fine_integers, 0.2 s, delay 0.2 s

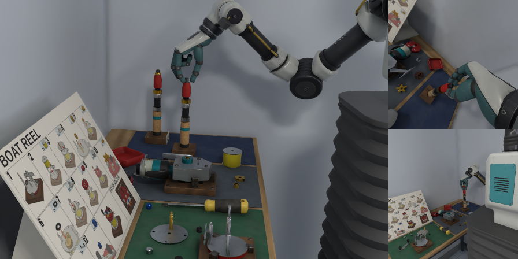R 516 -365 1040, 0 0 -100, 100 7 0, 13, tips 15 33 125, 23 61 125, 6 61 125, -10 40 66, -21 39 60. Base. Camera 564 1038 1334, -5 -95 -31, -100 4 4
51574,-36547,104033,21382,22997,-16,1320,1516,3259,12466,2347,6074,12544,617,6083,12502,-988,4011,6613,-2123,3888,5969,0,0,0

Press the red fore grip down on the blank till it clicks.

51575,-36552,104063,21382,22997,-16,209,1531,3708,12421,2352,5370,12561,618,5482,12521,-991,4013,6576,-2047,3896,5976,-26,4,0
